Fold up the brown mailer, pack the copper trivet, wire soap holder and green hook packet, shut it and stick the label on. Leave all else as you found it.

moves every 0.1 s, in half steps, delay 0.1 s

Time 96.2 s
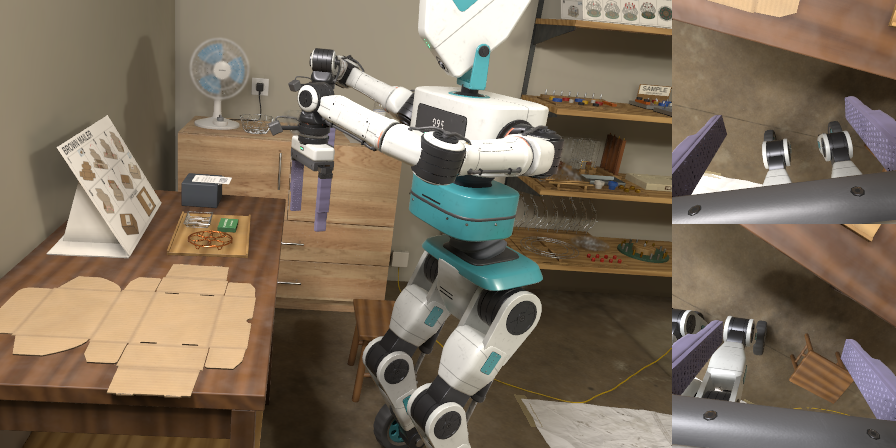C519 R495595655500600500456500590128e510540727 L495607563500600500456500590128e554557521

hold
R501500498
R505502493497502497500
R514506486494506493500
R522508477489512489500
R533508466485516483500
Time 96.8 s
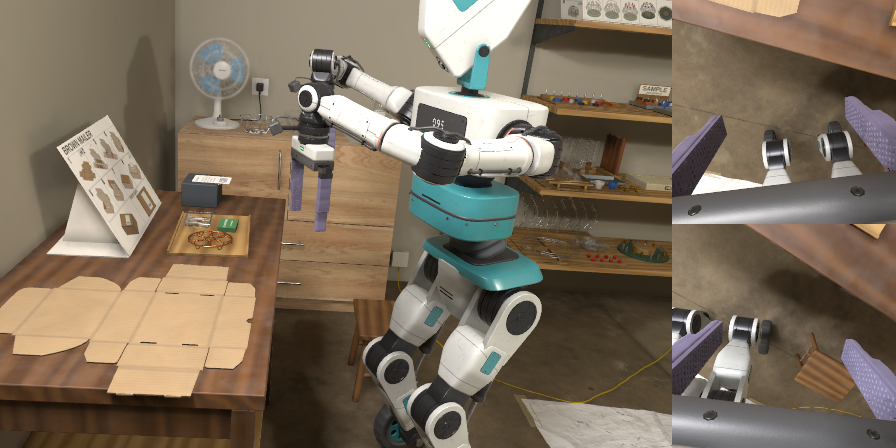C519 R497596653502600498458503591128e510541727 L495607563500600500456500590128e554557521

R544506455481520477500
R551504447479526472500
R557498439477532467500
R563490433476538458500
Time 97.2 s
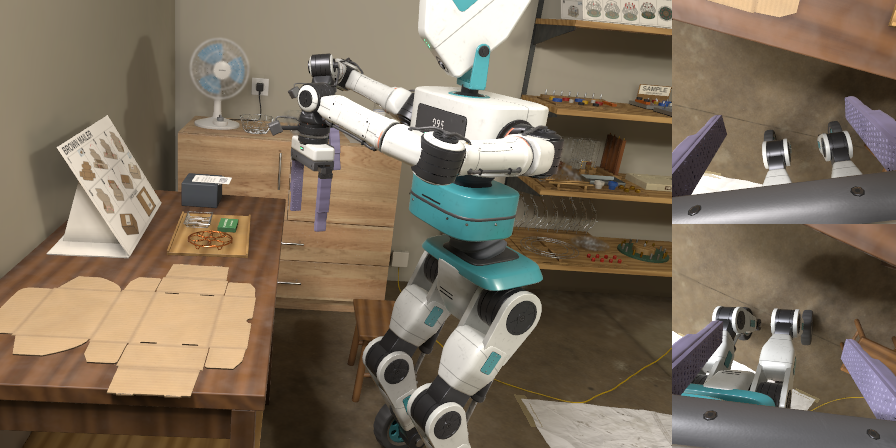C519 R506597644517597483475521595128e509543728 L495607563500600500456500590128e554557521

R566478425474544451500
R564464420475550443500
R558448418477556433500
R547434415480560425500
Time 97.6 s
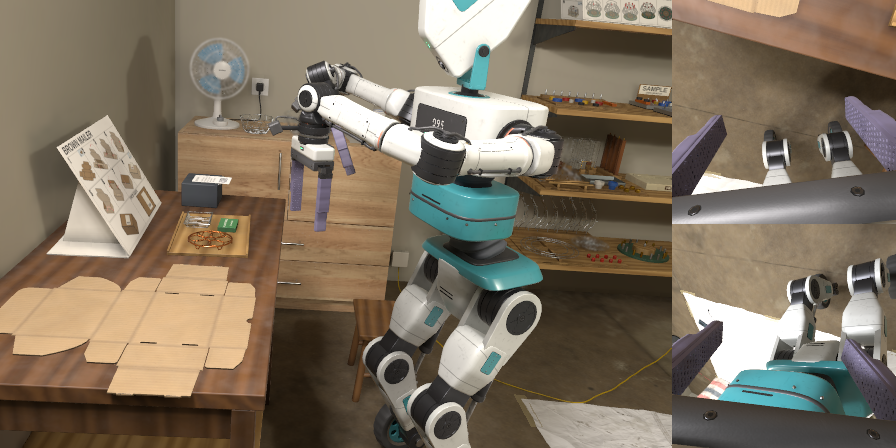C519 R520593628540581457518539590128e510547729 L495607563500600500456500590128e554557521

R529422417484564416500e506532511
R508412421488566405500
R479408427491568398500
R449410434494568390500
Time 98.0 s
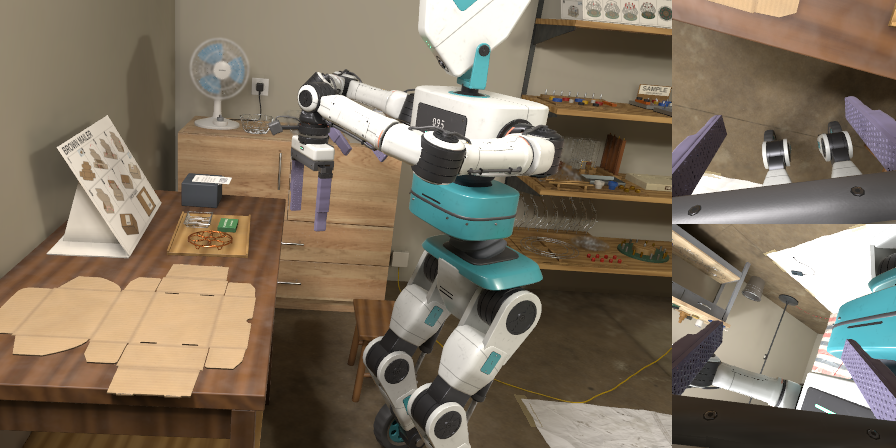C519 R527576610552544427576515563128e511553731 L495607563500600500456500590128e554557521

R421420445497568383500
R392436457499566379500
R370454470497564376500e505522509
R355476481497564376500e503520503
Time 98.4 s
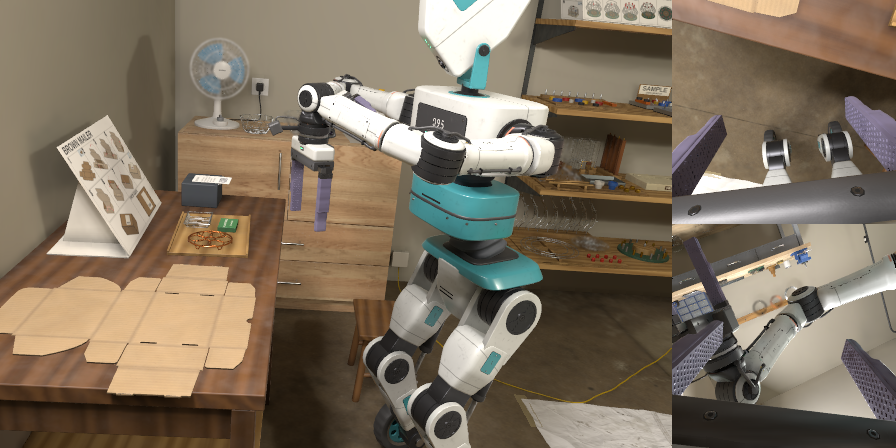C519 R511559597529506404579441520128e513556734 L495607563500600500456500590128e554557521

R350500494496562380500
R353518502495560384500
R363536510493558387500
R378550514493556394500
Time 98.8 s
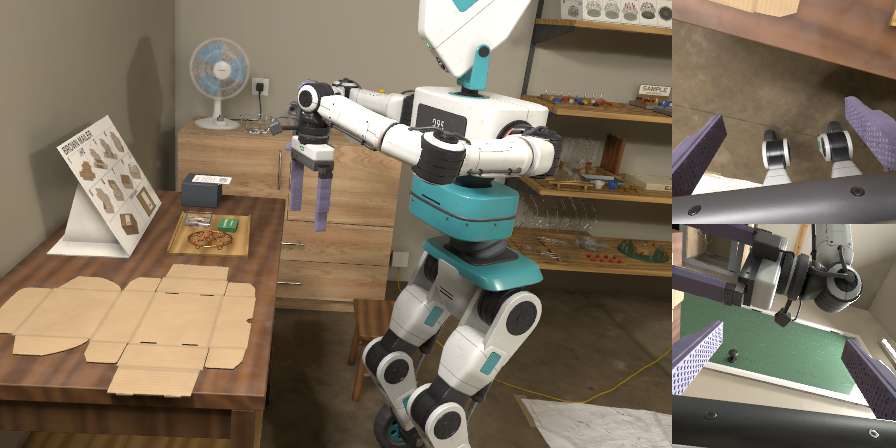C519 R479558594483499402503400500128e512559733 L495607563500600500456500590128e554557521

R396562517495554399500
R418568517497552404500
R442572520499552409500e468488466 Le499500502
R468574522502550415500e469488464
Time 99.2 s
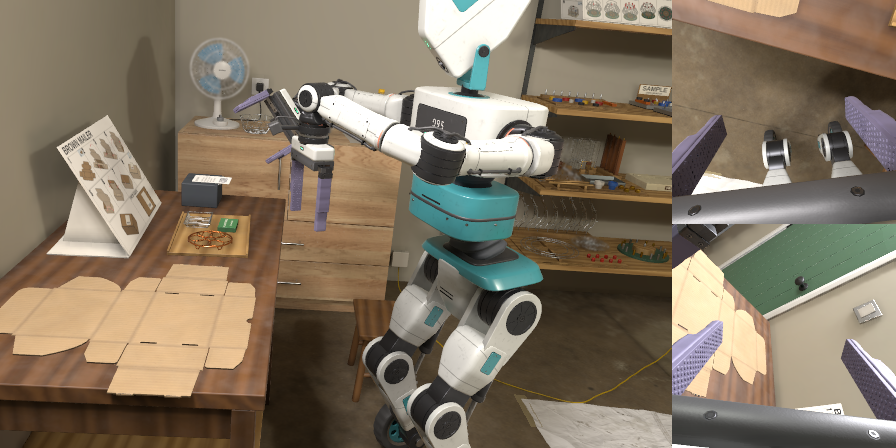C519 R456571598452523415434427517128e507559728 L495607563500600500456500590128e554557521

R490574524504548420500e472488463
R511576526508546426500e472488461
R528570528512544432500e474484462
R543562532517540436500e476486463
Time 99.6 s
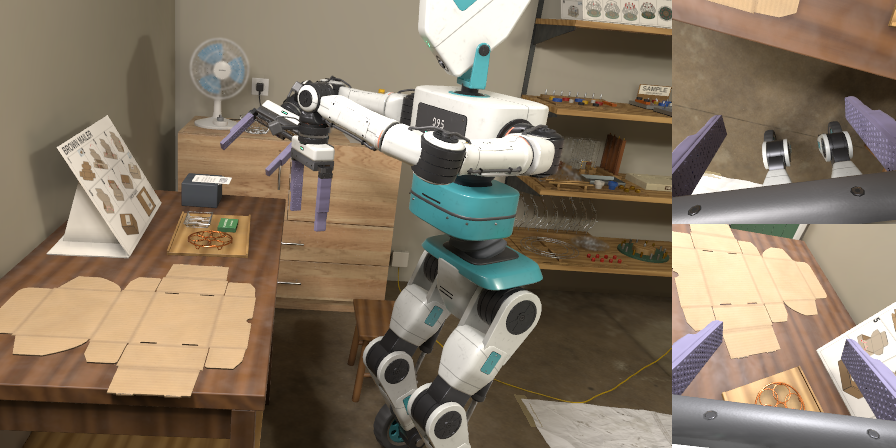C519 R454588603449557435414476546128e501557720 L495608563500600500456500590128e554557521

R554550537519538441500
R562542538523536447500
R564530538525532454500
R566520539525528458500
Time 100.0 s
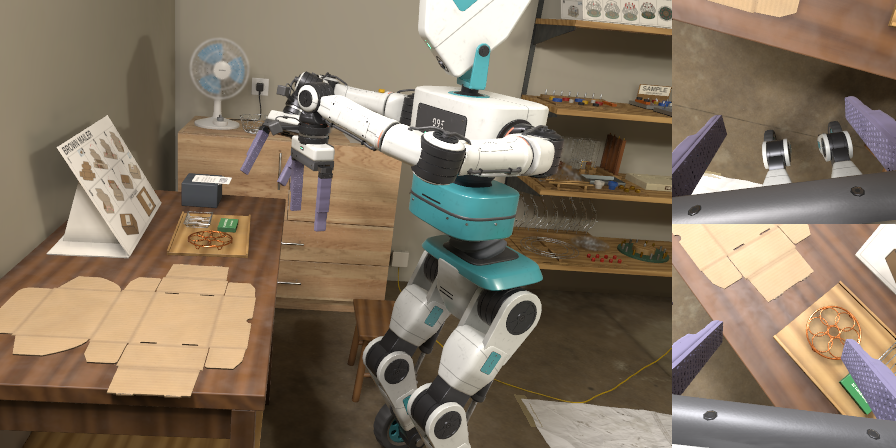C519 R465600611466584459428505569128e496554712 L495607563500600500456500590128e554557521

R562512540525526465500
R557506540524522471500
R552500538523518475500
R545496533521514478500
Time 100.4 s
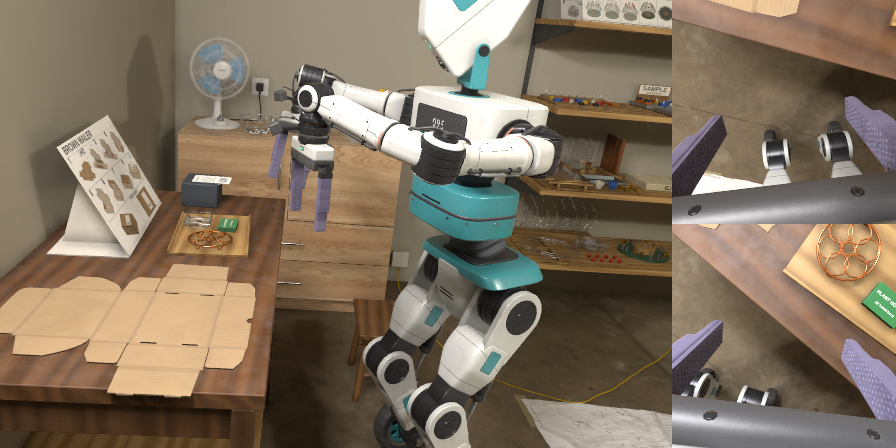C519 R479603619485597481445508583128e493551706 L495607563500600500456500590128e554557521

R538496528519512484500e492498477
R532494523516510487500
R523494518513506490500
R514494514509504493500
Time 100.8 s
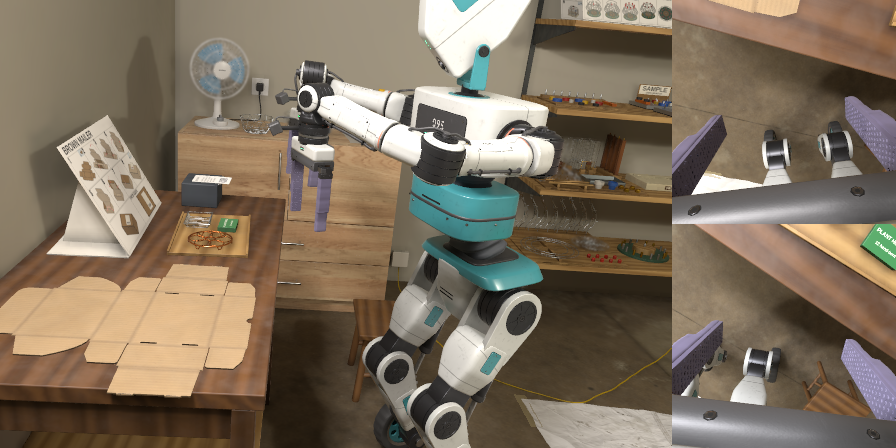C519 R488602626497600496454502589128e492550702 L495608563500600500456500590128e554557521

R510498508
hold
hold
hold
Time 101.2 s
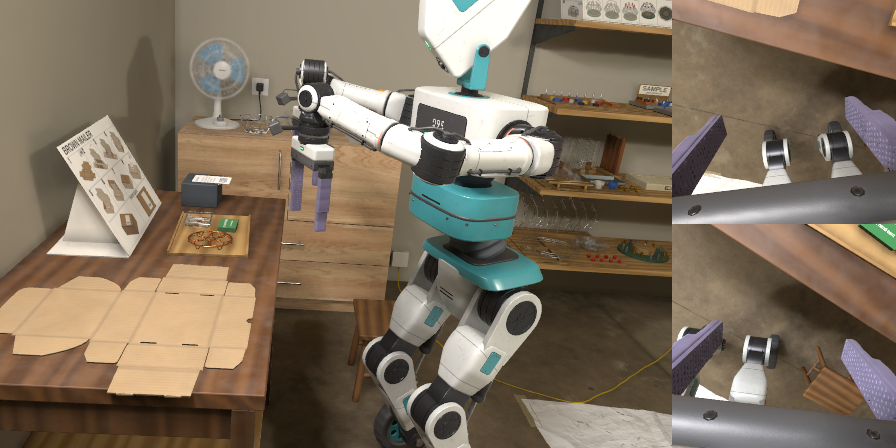C519 R490601628500600500456500590128e492549702 L495607563500600500456500590128e554557521

B501500503
B502500511
B505500522
L501500498 B508500534
R499500497 B511500545
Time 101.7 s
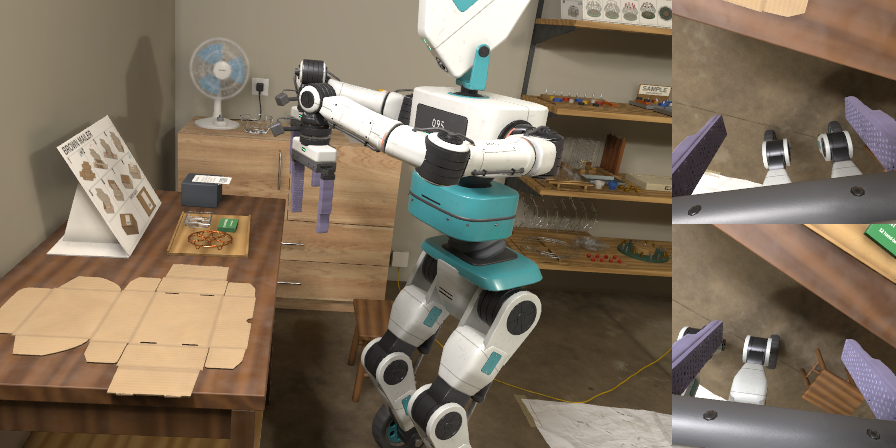C519 R489601624500600500453500588128e488549697 L496607559500600500453500588128e557557519

B513501554
L501500498 B514501561
R501500498 B515501568
B517501573
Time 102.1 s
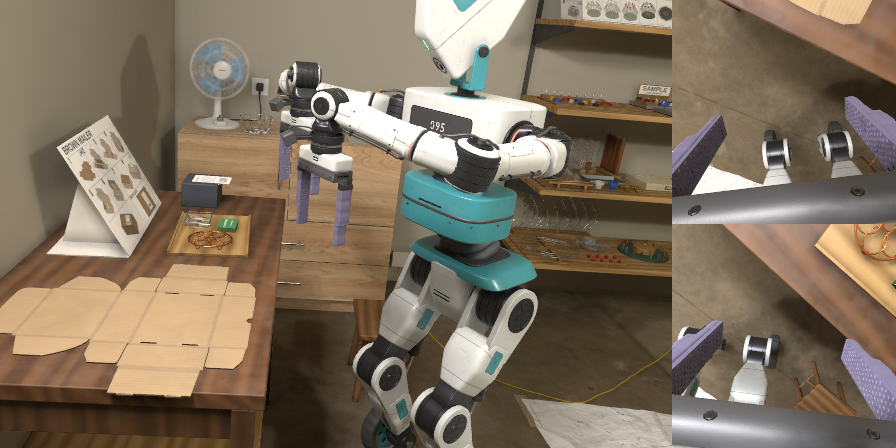C519 R486601603500600500439500580128e474549675 L504607540500600500440500580128e570557510

R501500498 B518501575
L501502498 B518501576
B517502575
B516502572
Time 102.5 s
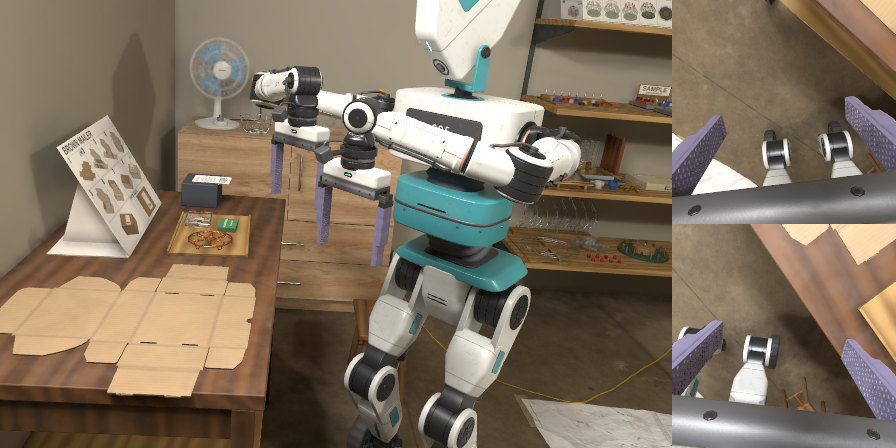C519 R488601572500600500423500564128e459549640 L520607515500600500423500564128e592557502

B515501567
R499500502500500500500 B514500561
B512500553
B510501544
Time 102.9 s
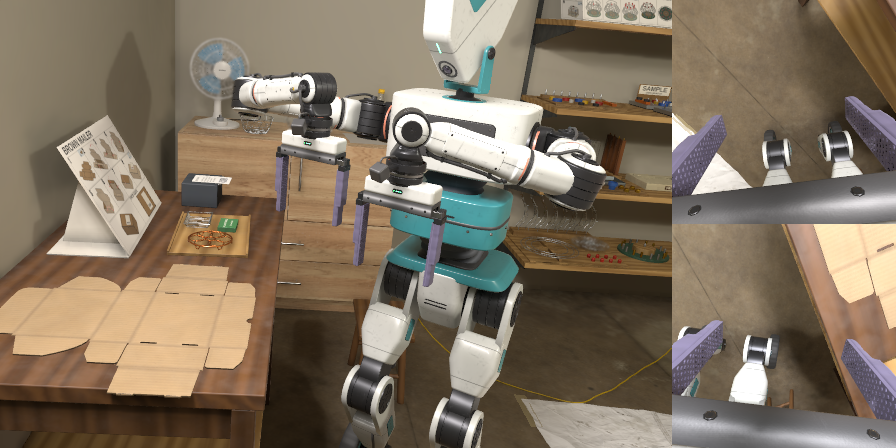C519 R496601546500600500411500546128e454549606 L539608497500600500411500546128e612557499

L499498502 B508501534
B505500523
L497500501 B503500511
R497498503 L497500503 B505500502
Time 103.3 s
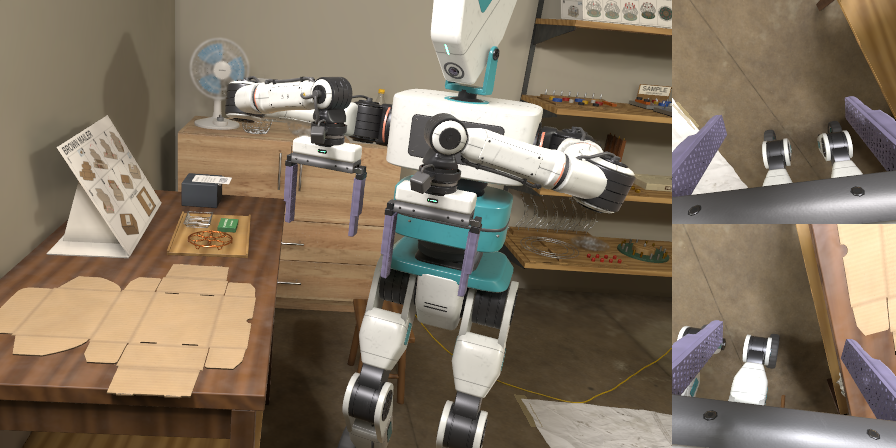C519 R503601533500600500407500536128e454549589 L550607489500600500407500536128e623557499

B513500499
B525500499
B537500500
L500502496 B547500500
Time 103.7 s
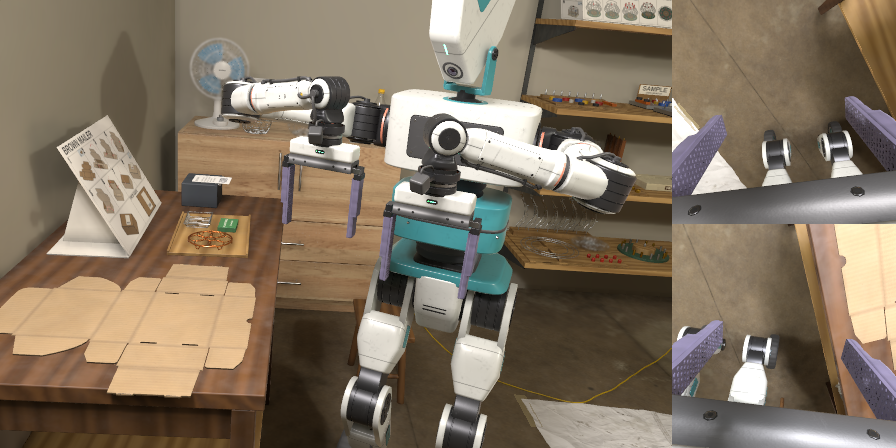C519 R501600529500600500407500536128e452549583 L548607485500600500407500536128e621557494

B554500500
B560500500
B563500501
B563500501
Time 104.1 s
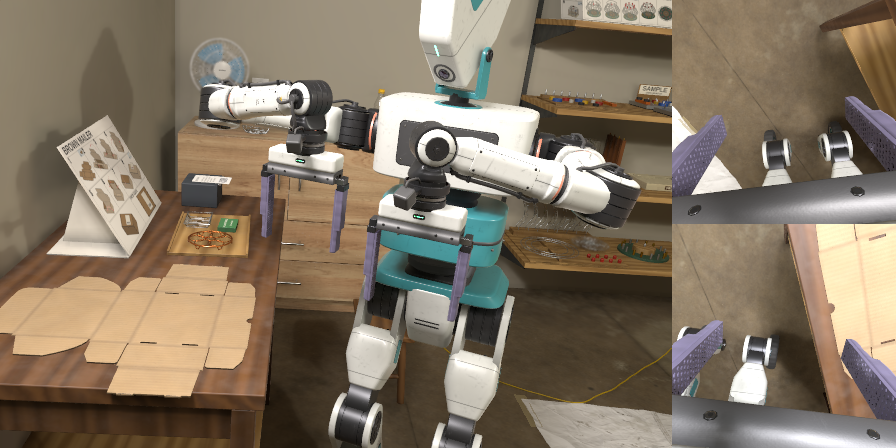C519 R492600507500600500407500536128e443549562 L540607462500600500407500536128e612557472

B561500500
B558500500
B552500500
B543500500
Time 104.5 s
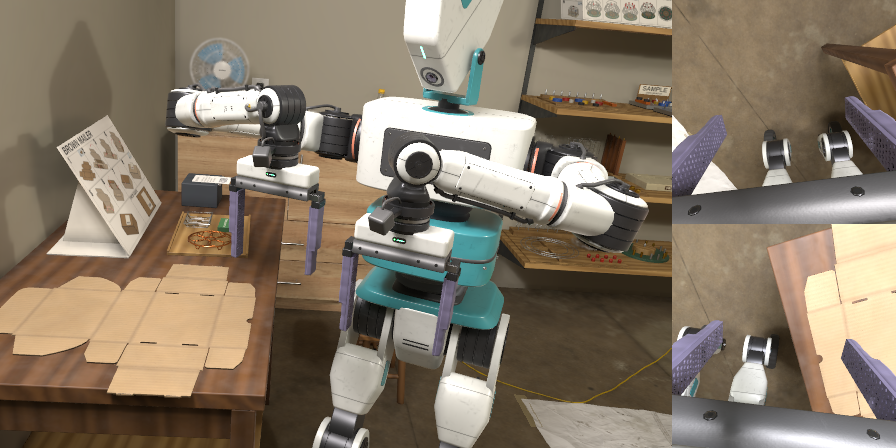C519 R482601481500600500407500536128e434549536 L530607437500600500407500536128e603557446

B533500500
B522500500
B511500500
B502500497
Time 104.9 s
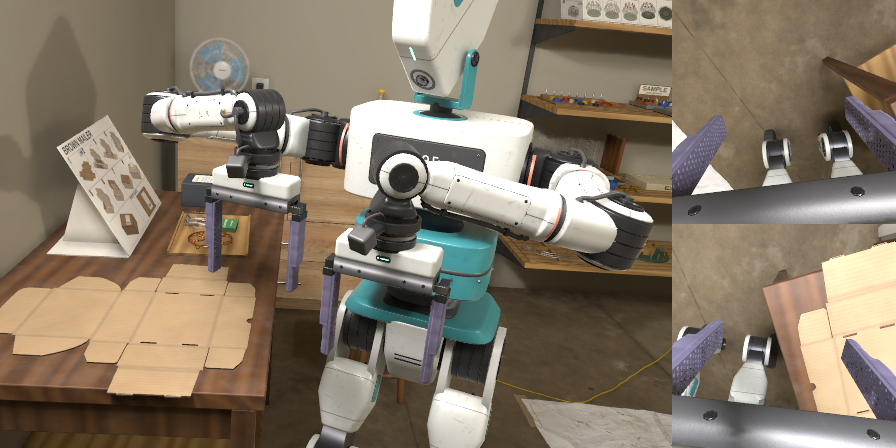C519 R477601466500600500407500536128e428549521 L524608422500600500407500536128e597557432

B499500490
B500500481
B502500471
L498502499 B502500462
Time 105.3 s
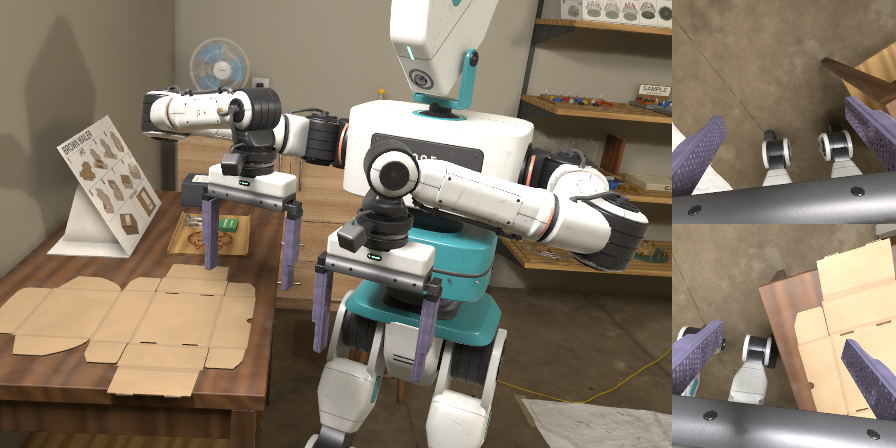C519 R475600468500600500408500538128e427549525 L521607423500600500408500539128e594557430

R499500502500502500500 L497500501 B502500455
B502500448
B502500441
B502500435
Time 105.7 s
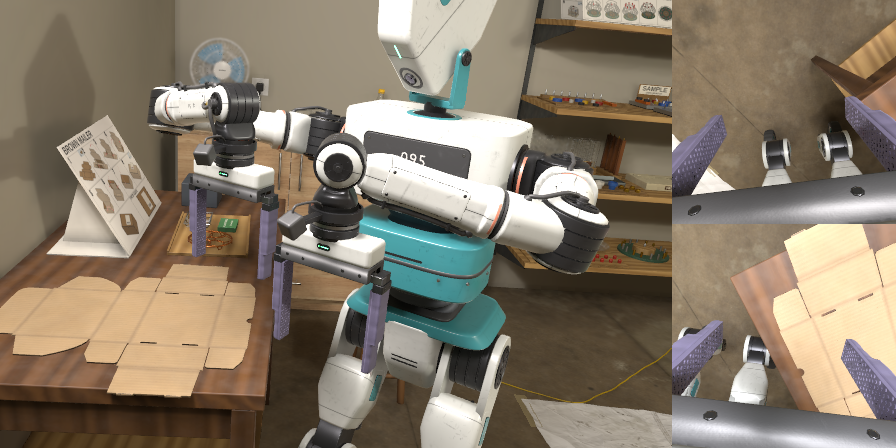C519 R465601480500600500414500551128e426549542 L505607428500600500414500551128e578557426

R499500502 B503500430
L499500502 B503499426
B503499423
B502500421
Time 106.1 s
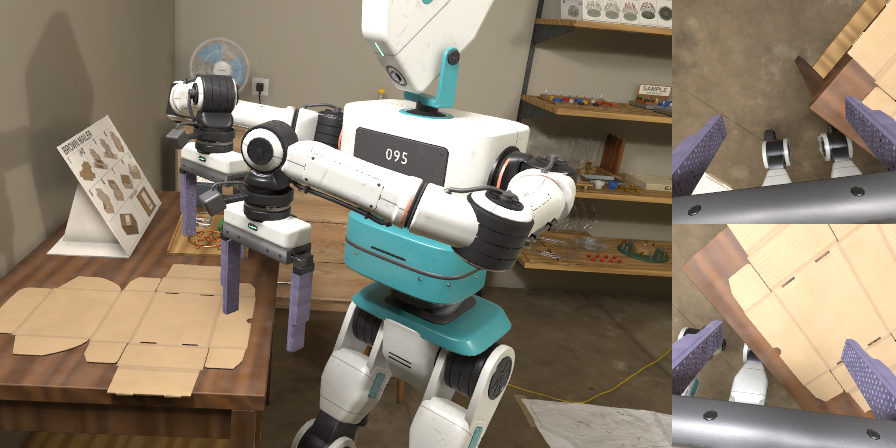C519 R453601501500600500427500568128e429549570 L481607442500600500427500568128e552557424

B502500420
B503500421
B503500422
L498500499 B503500424
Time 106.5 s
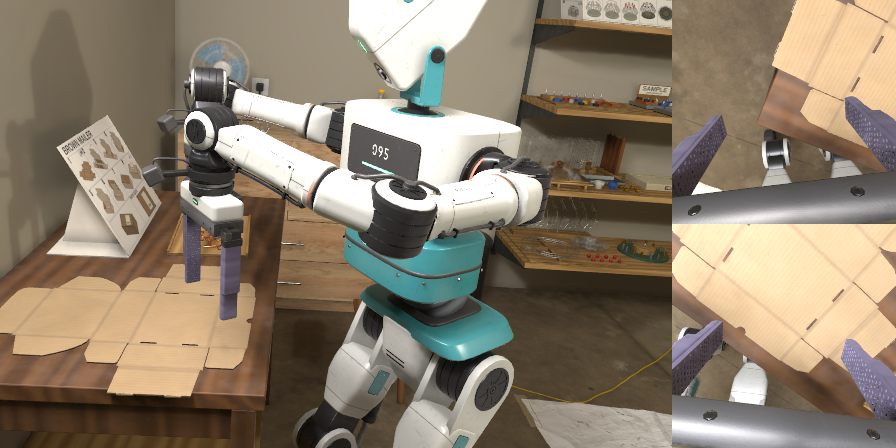C519 R446601527500600500446500584128e439549600 L459607463500600500446500584128e523557428

B502500428
B502500432
B502500437
B502500444
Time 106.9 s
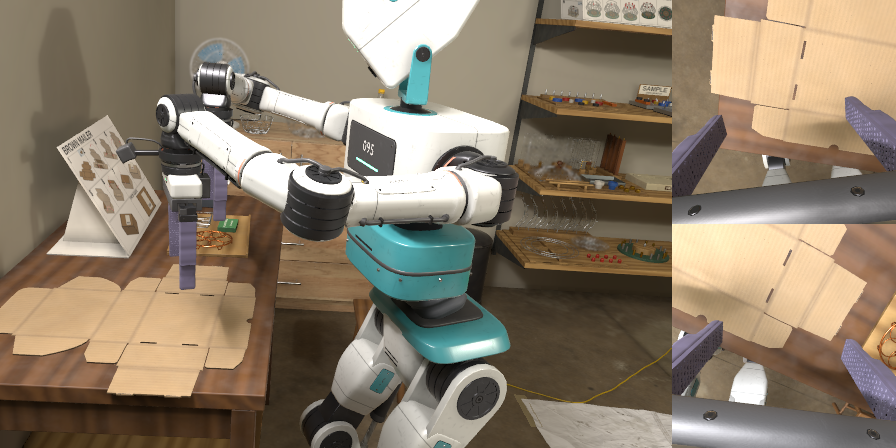C519 R445601551500600500466500594128e455549624 L443607487500600500466500594128e498557438

L501500498 B502500451
B501500459
B501500467
R501500498 B501500475
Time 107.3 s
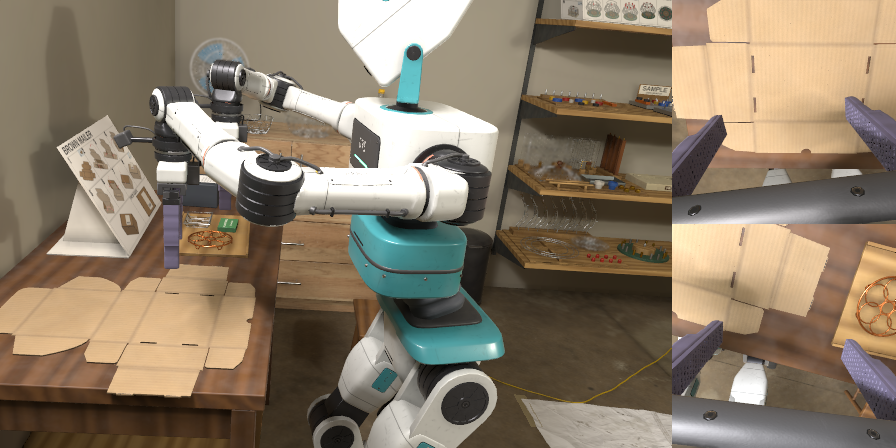C519 R448601568500600500481500598128e469549639 L436607504500600500481500598128e483557448

B501500484
R499500497 L501500498
hold
L501500498
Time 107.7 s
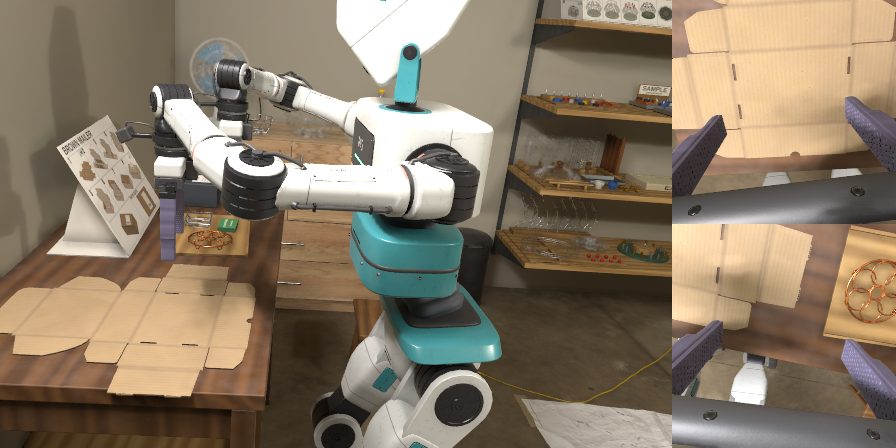C519 R449601574500600500487500599128e474549643 L434607511500600500486500599128e478557452

hold
hold
hold
R515540489500504500460 L523518468500502500474e518492455
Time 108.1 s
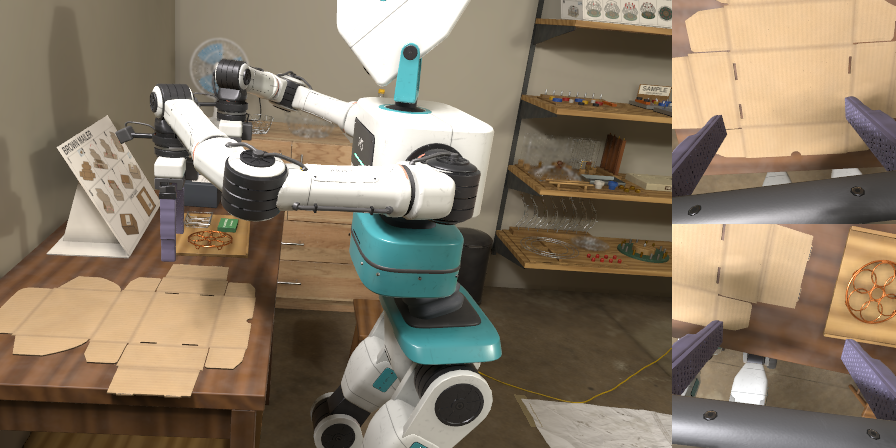C519 R449601573500600500486500599128e473549643 L434607510500600500486500599128e478557452

R530580480500506500460 L549538437500504500460e532506420
R536594475500508500460 L558544424500504500460e542520409
R536594475500508500500 L557544426500506500460
R536596475500508500500 L557546428501506498460
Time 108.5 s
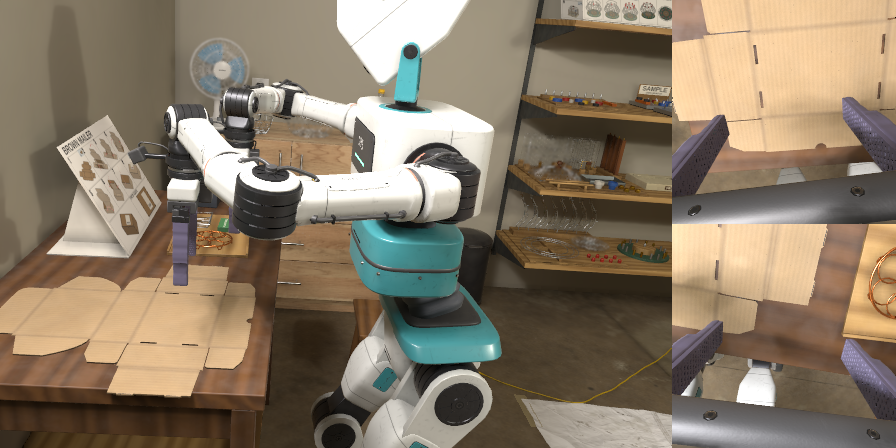C519 R456617569500600500491500600120e472554642 L444615497499600500489500599112e484558438

R531586476498508499460 L555544427501504498460
R521552485498504499460 L555546427499504497460
R508516497500502500460 L557544428499506497460
R500500500500500500460 L557542428498506499460
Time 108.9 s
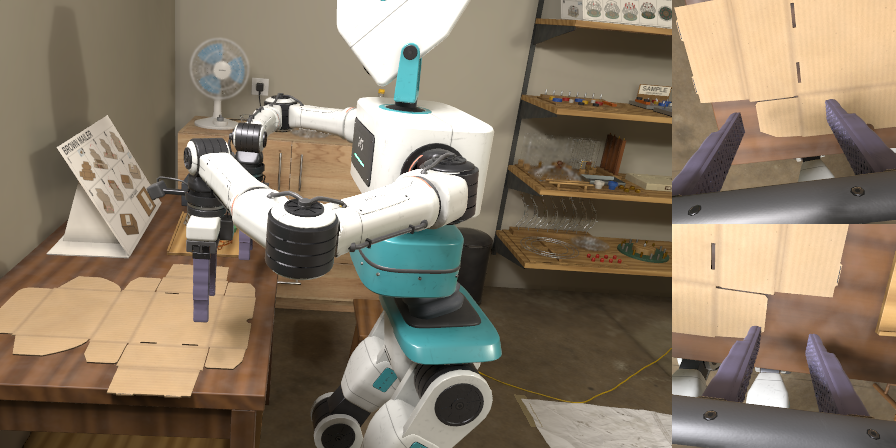C519 R461632565500600500496500600039e470562640 L456625482500600500493500600080e497564421

R500498500500500500470 L553540433498504499460
L533526459501502498460
L510508487501500498460
L500500500498500499460
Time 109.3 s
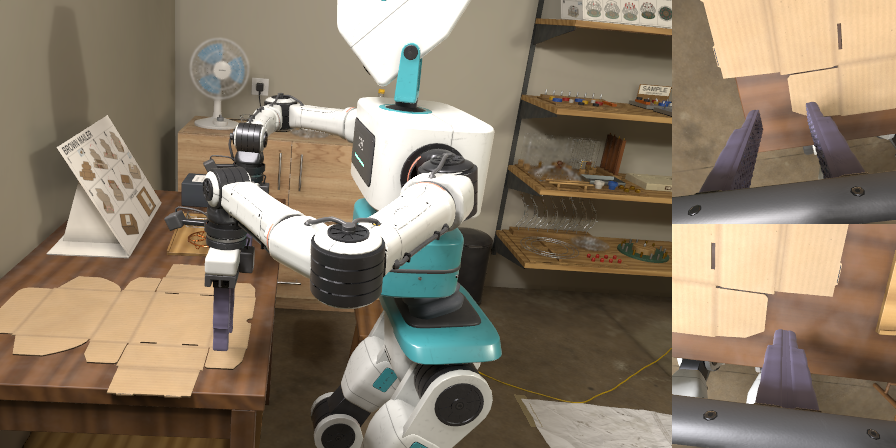C519 R461632565500600500496500600000e470562640 L466632470500600501495499600048e511567410

hold
L500500500500500500466
hold
hold
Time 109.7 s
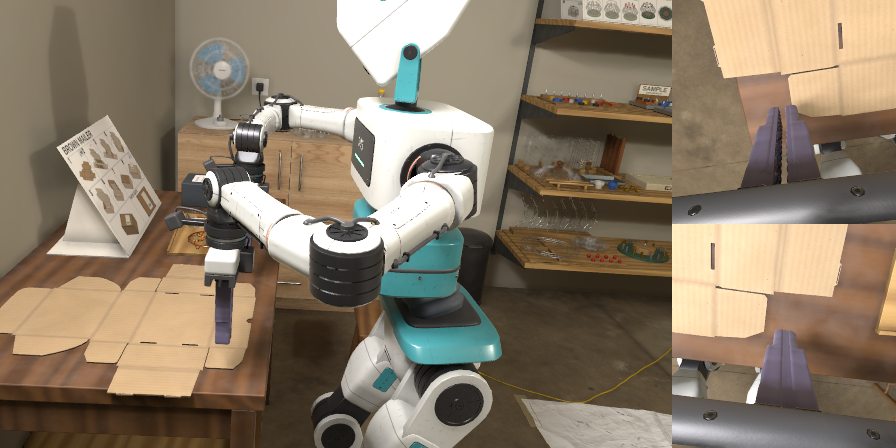C519 R461632565500600500496500600000e470562640 L465632470500600500496500600006e511567411

hold
hold
hold
R496528494 L497526497
R494554489 L496554494
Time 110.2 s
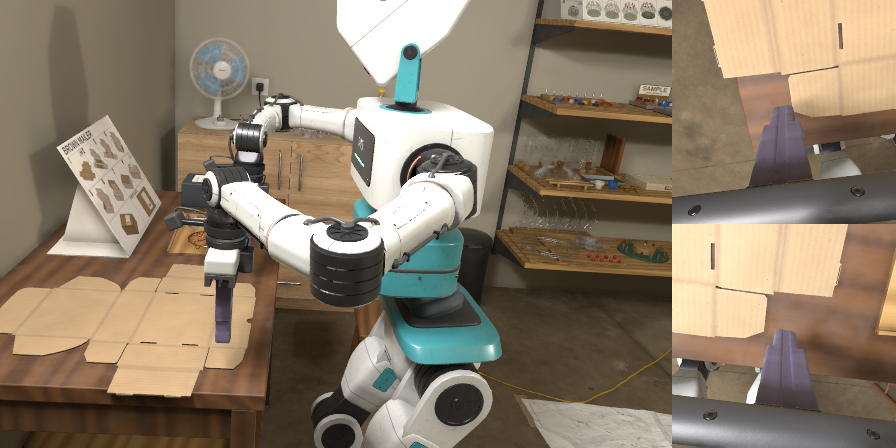C519 R461632565500600500496500600000e470562640 L465632470500600500495500600000e511567411

R492564488500498500500 L494564493
R494560489e495522491 L496560494
R496546494 L497546497500498500500
R499528497 L500528500
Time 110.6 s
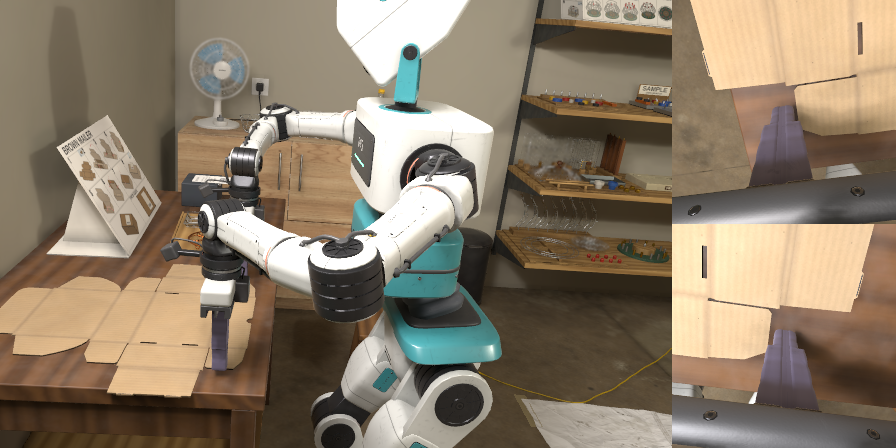C519 R460646563501600501495499600000e469568637 L465646469500600500495500600000e512572411

R501514492 L500514506
R501504487 L499504513
R500498485 L500498515
R501490487 L500488511
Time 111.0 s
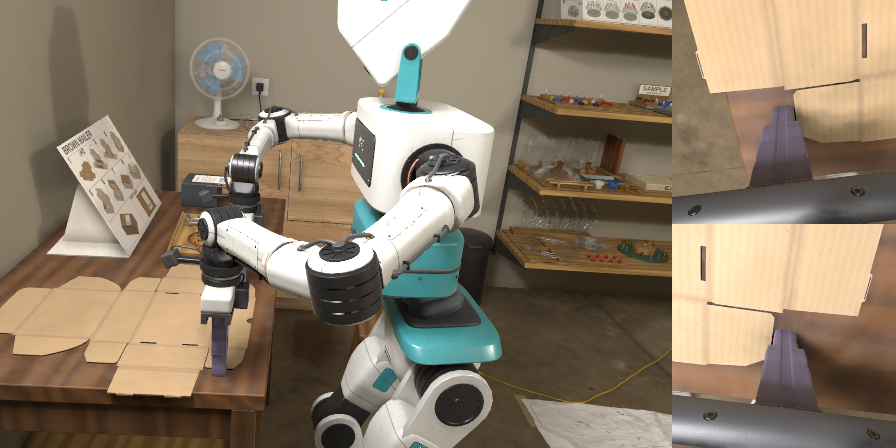C519 R460648561500600501495499600000e468570635 L464648470500600500494501600000e511573412

R501478492497500501500 L499476508
R502468490 L500470511
R499466487 L500468517
R499466480 L498466521
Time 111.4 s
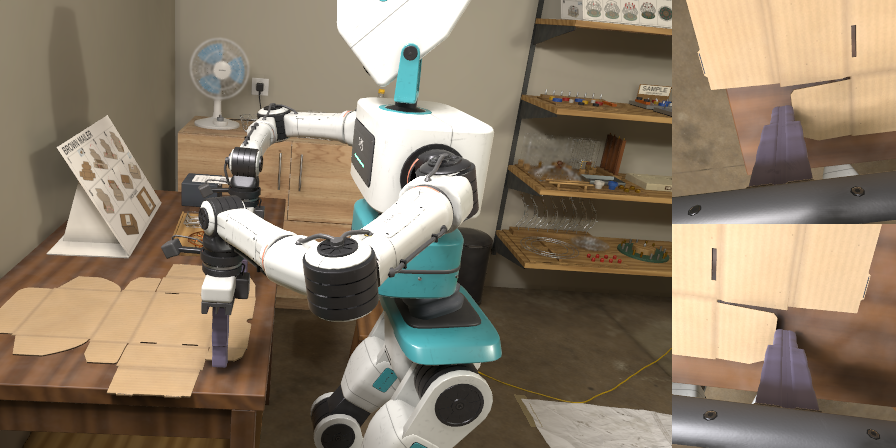C519 R460643561500600501495499600000e468568634 L464643471500600499494501600000e510572412

R501466477 L499466525e487484506
R501472477496500500500 L499472523506502500500e489482506
R500490494483500500500 L502492507517502500500e524496484
R500508515471498497500 L501508486527500502500
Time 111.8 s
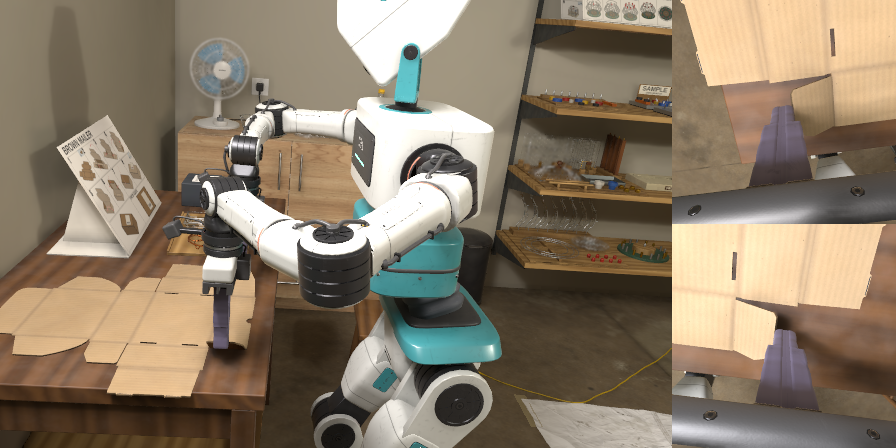C519 R460637557500600499495501600000e466565632 L464637474500600501495499600000e508569413

R499516525468500498500 L503516477532500502500
R500516522468500500500 L502516479533500503500
R499524513468500500500 L500524485533500503500
R500528504468500498500 L498528493532500502500
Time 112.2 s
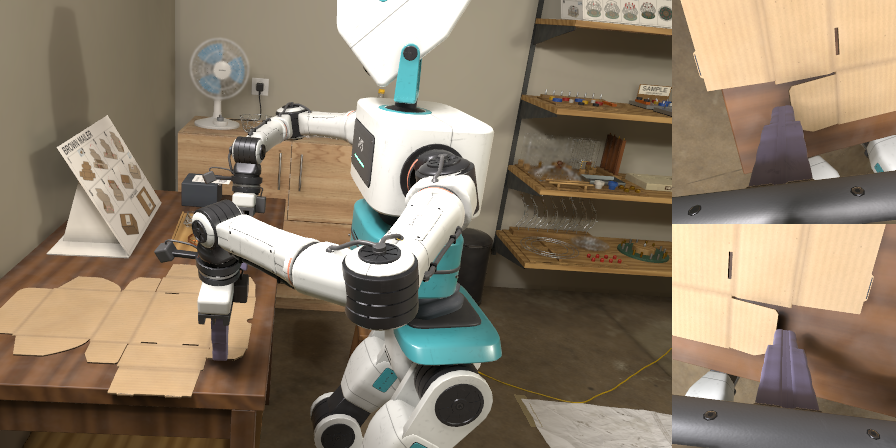C519 R460641562501597475495525597000e478569649 L464641470499597525495475597000e521570406

R499530502468500498500 L501530498532500502500
R500528500470500499500 L499528502530500501500
R501518492481500499500 L499518508517500500500
R498504482 L498504516
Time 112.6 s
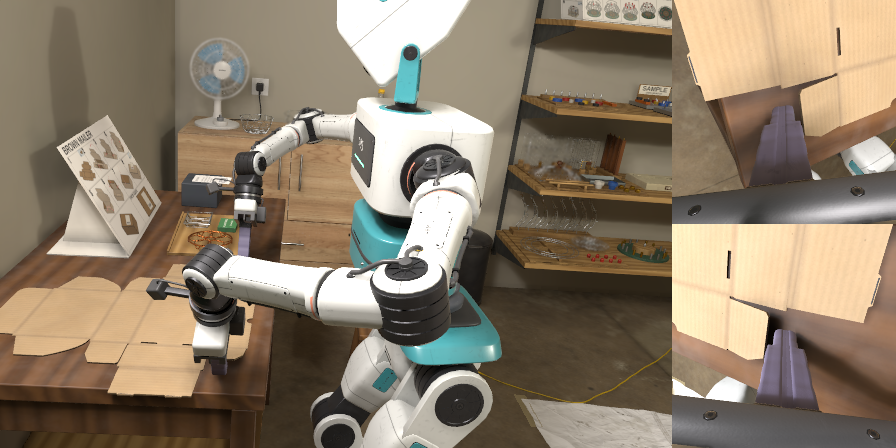C519 R460647562502589454495546589000e490572658 L464647470498589546495454589000e530573403

R500496478 L500494522
R502486479 L498486521
R501472477e483490489 L499474525
R502466468e478490485 L499468534502500501500
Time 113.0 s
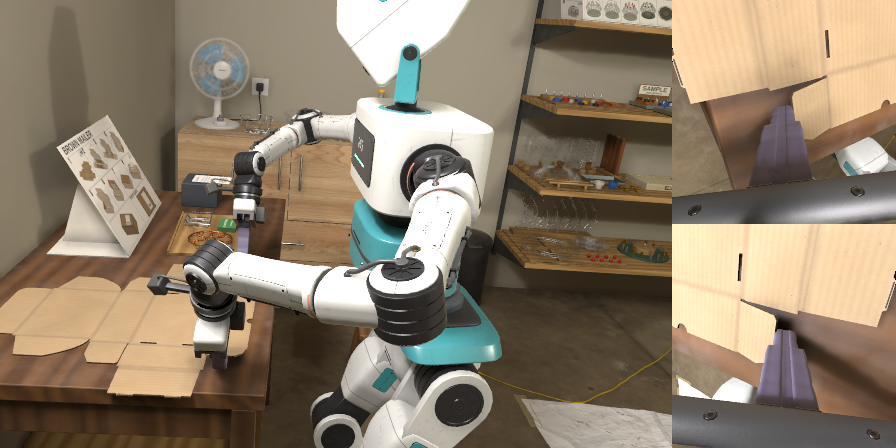C519 R460644558502588453495547588000e489573657 L464644473498589546495454588000e529573403

R503466460e471490480 L500466539
R502466451e464496471 L499466547
R502478441e456504459 L498476559
R502492434e453508451 L495490567
